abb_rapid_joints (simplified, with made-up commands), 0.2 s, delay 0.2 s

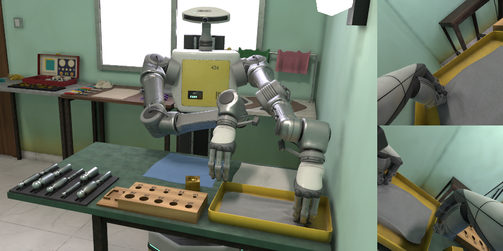R joints 65 9 -48 73 10 -94 73, 786 18 864, 16 -5 -99, 94 -31 17, 15, tips 16 35 134, 25 66 135, 7 66 135, -11 68 131. L joints 79 15 -23 16 47 -54 -12, 913 212 802, 0 0 -100, -95 31 0, 0, tips 17 -40 136, 25 -53 135, 7 -54 137, -11 -52 132. Torso joints 589. Base. Camera 1780 -116 1303, -96 3 -28, 2 100 2
T_ROB_R: MoveAbsJ [65.4,8.7,-48.2,73.2,9.8,-94.4,73.3], v10, fine, tool0;
T_ROB_R: g_MoveTo 15.2;
T_ROB_R: Set_thumb [16.0,34.9,133.8];
T_ROB_R: Set_index [25.1,66.2,134.9];
T_ROB_R: Set_middle [6.6,66.2,134.8];
T_ROB_R: Set_ring [-11.3,67.7,131.3];
T_ROB_L: MoveAbsJ [78.5,15.3,-23.3,15.5,46.6,-53.8,-12.2], v10, fine, tool0;
T_ROB_L: g_MoveTo 0.0;
T_ROB_L: Set_thumb [16.7,-40.0,135.7];
T_ROB_L: Set_index [25.5,-52.7,135.3];
T_ROB_L: Set_middle [6.8,-54.3,137.1];
T_ROB_L: Set_ring [-11.0,-51.8,131.7];
Set_torso [588.6];
Set_base [0.0,0.0,0.0];

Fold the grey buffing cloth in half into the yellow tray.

T_ROB_R: MoveAbsJ [65.5,8.7,-48.2,73.0,9.9,-94.3,73.3], v10, fine, tool0;
T_ROB_R: g_MoveTo 15.8;
T_ROB_R: Set_thumb [15.8,34.9,133.8];
T_ROB_R: Set_middle [6.6,66.3,134.7];
T_ROB_R: Set_ring [-11.3,68.5,131.3];
T_ROB_L: MoveAbsJ [77.5,16.9,-32.1,18.2,54.0,-53.3,-9.9], v200, fine, tool0;
T_ROB_L: Set_thumb [18.7,-56.0,130.7];
T_ROB_L: Set_index [23.5,-44.7,132.3];
T_ROB_L: Set_middle [5.8,-48.3,134.0];
T_ROB_L: Set_ring [-11.0,-51.7,131.7];
Set_torso [587.6];
Set_base [-0.1,0.0,0.0];
